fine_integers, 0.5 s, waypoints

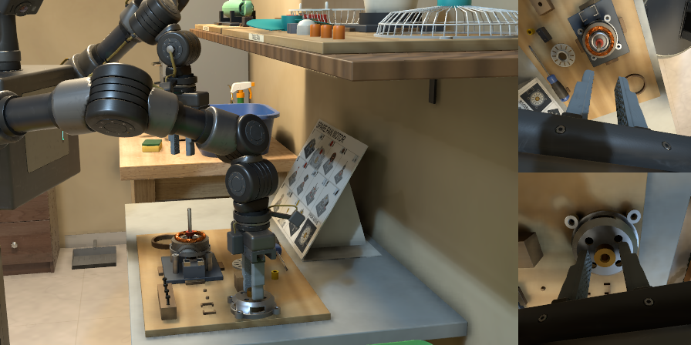R 631 -244 55, 0 0 -100, 50 -86 0, 34. L 455 -51 281, 0 0 -100, -95 31 0, 27. Base. Camera 822 -1457 558, -14 96 -22, 99 14 -1
63106,-24377,5535,-30309,-8158,-27,3370,45470,-5150,28056,18435,-25418,49,2667,0,0,0

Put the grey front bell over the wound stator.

62933,-24310,7601,-30287,-8153,-32,955,44868,-3569,28057,18438,-25423,43,2667,12,0,4
